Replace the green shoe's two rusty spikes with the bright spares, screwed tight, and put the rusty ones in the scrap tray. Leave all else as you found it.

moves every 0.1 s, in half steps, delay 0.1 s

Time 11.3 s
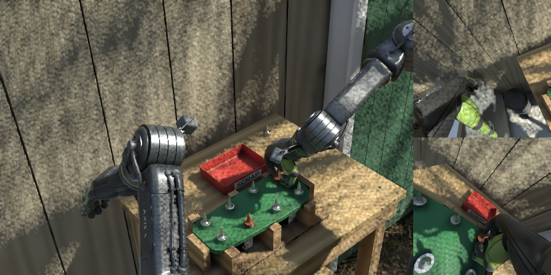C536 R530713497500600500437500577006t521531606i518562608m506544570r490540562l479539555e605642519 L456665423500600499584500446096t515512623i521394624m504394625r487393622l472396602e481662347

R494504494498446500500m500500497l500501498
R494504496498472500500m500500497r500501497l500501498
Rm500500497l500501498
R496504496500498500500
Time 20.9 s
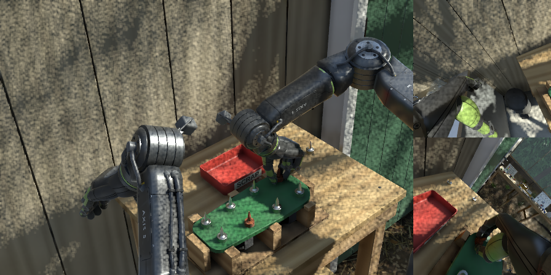C536 R529709495500600500569500572013t515532624i524561625m506560624r490542556l478542551e576644507 L456665423500600499584500446096t515512623i521394624m504394625r487393622l472396602e481662347

R496504502498412500500i498488496
R496504500500410500500
R496504500500410500500
R494504500498410500500
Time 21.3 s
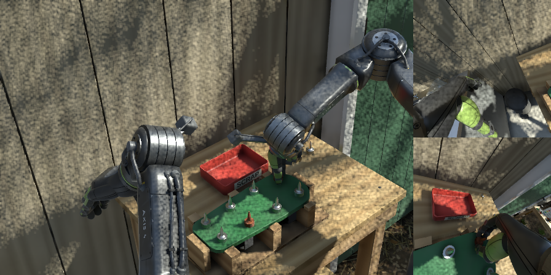C536 R529708496500600500507500600013t514532624i524560625m506560624r490543556l478542550e586642513 L456665423500600499584500446096t515512623i521394624m504394625r487393622l472396602e481662347

R494504500498410500500
R494504498498410500500
R494504498498410500500
R496502498498420500500
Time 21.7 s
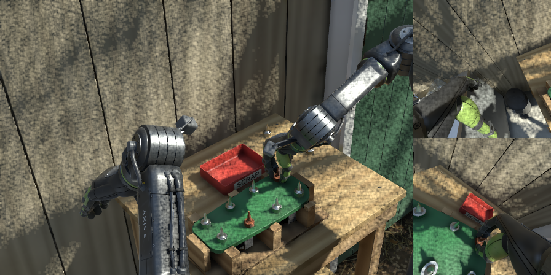C536 R529708496500600500442500581013t514532624i524560625m506560624r490543556l478542550e603645519 L456665423500600499584500446096t515512623i521394624m504394625r487393622l472396602e481662347

R496504498500438500500
R496504498500460502500t503520493i498490496m500493497
Rt503517495i498491497m500494498
Rt503519493i498490496m500493497
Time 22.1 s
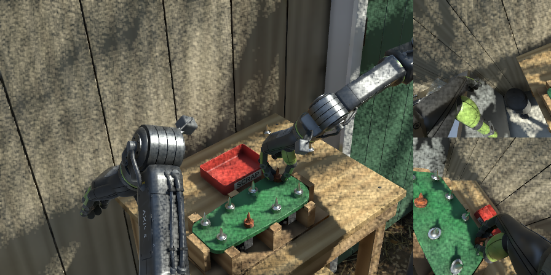C536 R529708496500600500411500546013t514532624i524560625m506560624r490543556l478542550e616649522 L456665423500600499584500446096t515512623i521394624m504394625r487393622l472396602e481662347

R496504498500500498500t503517495i498491497m500494498
Rt503520493i498490496m499493497
Rt504522492i498489496m499492496
R496504498500502500500t502512496i499494498m500496498
R496502498500506500500t500499500i500500501m501500500
R496502498500518500500t500498500i500502500m501503500
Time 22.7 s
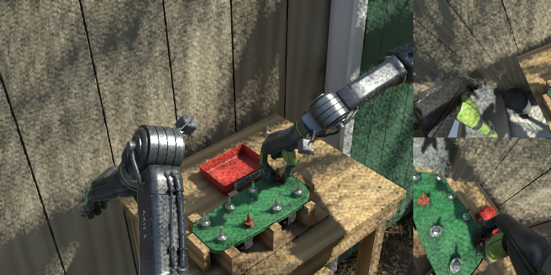C536 R529708496500600500410500544013t514532624i524560625m506560624r490543556l478542550e616650522 L456665423500600499584500446096t515512623i521394624m504394625r487393622l472396602e481662347

R496502498500534498500t500496500i500504500m500504500
R498502500500556498500t500494500i500508499m500508500r500499502l500499501e458478491
R498500502500584498500t501495500i500508500m500508501r500497504l501497503
R498500502500600500500i500505500m500505501r500499505l501499503
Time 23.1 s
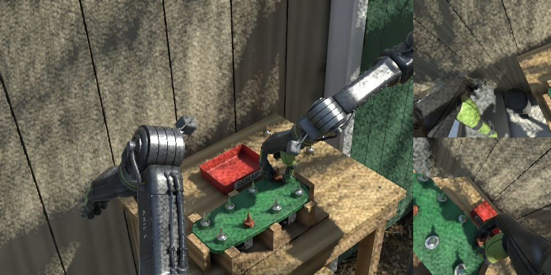C536 R529708495500600500424500566023t514527624i524565625m506565624r490543556l478542551e610647521 L456665423500600499584500446096t515512623i521394624m504394625r487393622l472396602e481662347

R496500502502604500500r500499503l501499506
R498502502502606498500r500501504l501499505e413476464
R498500500502606496500l500499502e421460454
R500500498502604498500r500501503l500500502e435452448
